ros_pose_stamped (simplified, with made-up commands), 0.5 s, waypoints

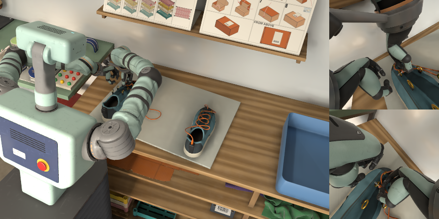R 602 31 81, -34 -5 -94, 94 -4 -34, 0, tips 15 31 91, 16 45 92, 5 37 53. L 602 88 89, 12 -40 -91, -99 -1 -13, 6, tips 14 -26 91, 15 -53 92, 5 -37 62. Base. Camera -445 -619 1123, 66 28 -70, 43 -90 5
right_pose: {position: {x: 0.6025, y: 0.0311, z: 0.0813}, orientation: {x: -0.707, y: -0.685, z: 0.139, w: 0.103}}
right_gripper: {position: 0.0000}
right_thumb: {thumb_x: 0.0151, thumb_y: 0.0308, thumb_z: 0.0911}
right_index: {index_x: 0.0159, index_y: 0.0446, index_z: 0.0918}
right_middle: {middle_x: 0.0055, middle_y: 0.0373, middle_z: 0.0530}
left_pose: {position: {x: 0.6022, y: 0.0878, z: 0.0891}, orientation: {x: 0.686, y: -0.696, z: 0.189, w: 0.100}}
left_gripper: {position: 0.0058}
left_thumb: {thumb_x: 0.0142, thumb_y: -0.0262, thumb_z: 0.0905}
left_index: {index_x: 0.0147, index_y: -0.0526, index_z: 0.0922}
left_middle: {middle_x: 0.0051, middle_y: -0.0367, middle_z: 0.0623}
base: {forward: 0.0000, left: 0.0000, turn_left: 0.000}

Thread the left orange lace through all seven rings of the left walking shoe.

right_pose: {position: {x: 0.6025, y: 0.0337, z: 0.0806}, orientation: {x: -0.704, y: -0.689, z: 0.121, w: 0.126}}
right_thumb: {thumb_x: 0.0181, thumb_y: 0.0516, thumb_z: 0.0752}
right_index: {index_x: 0.0201, index_y: 0.0272, index_z: 0.0778}
right_middle: {middle_x: 0.0054, middle_y: 0.0376, middle_z: 0.0536}
left_pose: {position: {x: 0.6021, y: 0.0813, z: 0.0884}, orientation: {x: 0.686, y: -0.697, z: 0.187, w: 0.095}}
left_gripper: {position: 0.0055}
left_thumb: {thumb_x: 0.0143, thumb_y: -0.0256, thumb_z: 0.0905}
left_index: {index_x: 0.0148, index_y: -0.0531, index_z: 0.0922}
left_middle: {middle_x: 0.0051, middle_y: -0.0370, middle_z: 0.0619}
base: {forward: 0.0000, left: -0.0001, turn_left: 0.000}
